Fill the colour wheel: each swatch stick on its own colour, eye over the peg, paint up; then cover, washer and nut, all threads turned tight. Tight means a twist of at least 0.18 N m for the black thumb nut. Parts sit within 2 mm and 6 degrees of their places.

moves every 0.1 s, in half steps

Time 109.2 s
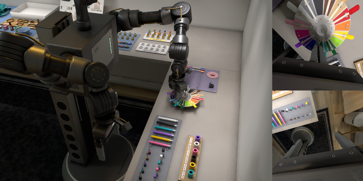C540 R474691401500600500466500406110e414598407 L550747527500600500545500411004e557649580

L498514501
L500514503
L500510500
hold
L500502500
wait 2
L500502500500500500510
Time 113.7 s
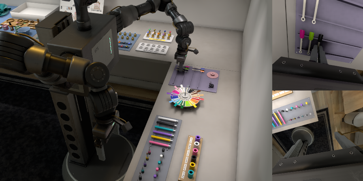C540 R474691401500600500466500406110e414598407 L567757608500600500469500405004e539659654

hold
hold
L500502500500500500497
L500488500
L500464500
L500446490500494500500
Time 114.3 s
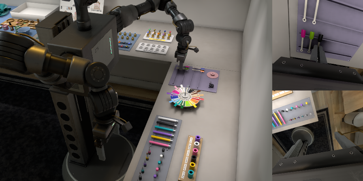C540 R474691401500600500466500406110e414598407 L567753608500600499469500405004e539658655

L501442476501486502500
L504446451501474502500
L507454423501460502500
L508468396500446500500e547468415
L509480377500436500500
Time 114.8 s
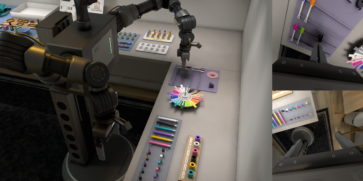C540 R474691401500600500466500406110e414598407 L568741591500600500500500400004e545651645

L510490366500432500500
L509502364500430500500
L510512363500428500500
L509518364500428500500
L509522374499434498500e525512382
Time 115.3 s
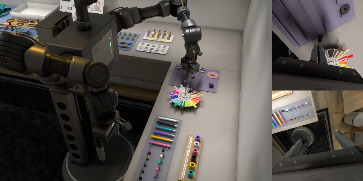C540 R474691401500600500466500406110e414598407 L571742559499600501555501416004e556652616

L507524391499442498500e514498393
L504520419499456498500e506494415
L504516451499472498500e503500449
L501510476500486500500e501502476
Le501502494
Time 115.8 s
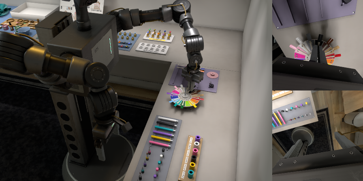C540 R474691401500600500466500406110e414598407 L572746544500600500576500435004e559653598

L500502497
L500502500
hold
hold
L501506502
